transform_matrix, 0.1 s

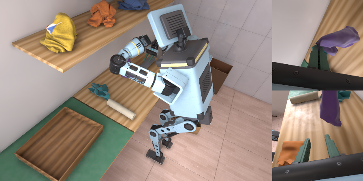R 426 -213 163, 1 83 -55, 100 -1 1, 37. L 495 33 329, 65 1 -76, -75 -20 -63, 2. Base. Camera -139 1115 1149, 31 -65 -69, -85 -51 10
right matrix: -0.004 1.000 0.010 0.426 0.551 -0.006 0.835 -0.213 0.835 0.009 -0.551 0.163; gripper: 0.037
left matrix: 0.160 -0.747 0.646 0.495 -0.979 -0.204 0.006 0.033 0.127 -0.633 -0.763 0.329; gripper: 0.002
base: 0.000 0.000 0.000

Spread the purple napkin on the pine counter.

right matrix: 0.002 1.000 0.016 0.425 0.473 -0.015 0.881 -0.203 0.881 0.006 -0.473 0.168
left matrix: 0.140 -0.735 0.664 0.471 -0.984 -0.180 0.008 0.037 0.113 -0.654 -0.748 0.354; gripper: 0.001
